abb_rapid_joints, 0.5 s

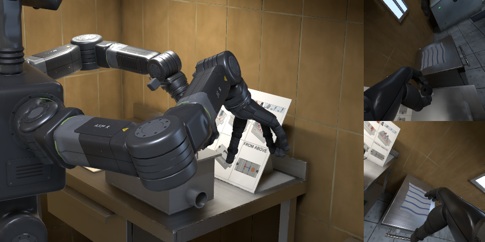R joints 123 77 -102 120 80 -76 44, 428 -334 274, 0 0 -100, 100 0 0, 96, tips 15 -12 123, 21 106 124, 4 106 125, -13 107 122, -28 104 102. L joints 99 27 -93 100 83 -55 24, 472 -26 199, 0 0 -100, -59 81 0, 25, tips 16 -26 124, 24 -67 125, 6 -66 125, -10 -43 56, -22 -42 51. Torso joints 323. Base. Camera -317 -1337 723, 47 83 -29, 87 -49 1
T_ROB_R: MoveAbsJ [122.7,76.9,-102.0,119.8,80.1,-75.7,44.3], vmax, fine, tool0;
T_ROB_R: g_MoveTo 96.0;
T_ROB_R: Set_thumb [15.0,-12.0,123.1];
T_ROB_R: Set_index [21.1,105.6,124.2];
T_ROB_R: Set_middle [4.0,106.3,125.3];
T_ROB_R: Set_ring [-12.5,106.7,121.6];
T_ROB_R: Set_little [-28.1,104.4,102.2];
T_ROB_L: MoveAbsJ [99.1,26.8,-92.8,100.1,82.9,-54.9,23.9], vmax, fine, tool0;
T_ROB_L: g_MoveTo 25.3;
T_ROB_L: Set_thumb [15.5,-26.1,124.2];
T_ROB_L: Set_index [23.7,-66.6,125.3];
T_ROB_L: Set_middle [5.6,-66.3,125.2];
T_ROB_L: Set_ring [-10.3,-43.0,56.0];
T_ROB_L: Set_little [-22.0,-42.0,50.9];
Set_torso [323.0];
Set_base [0.0,0.0,0.0];

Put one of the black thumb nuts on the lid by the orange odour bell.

T_ROB_R: Set_thumb [14.9,-12.0,123.1];
T_ROB_L: MoveAbsJ [99.1,27.2,-92.7,100.6,82.8,-54.9,24.0], vmax, fine, tool0;
T_ROB_L: g_MoveTo 9.8;
T_ROB_L: Set_thumb [16.6,-35.5,122.0];
T_ROB_L: Set_index [22.9,-61.5,124.0];
T_ROB_L: Set_middle [5.6,-62.2,124.0];
T_ROB_L: Set_ring [-10.4,-43.3,55.9];
T_ROB_L: Set_little [-21.4,-41.1,51.4];
Set_base [0.1,-0.1,0.0];
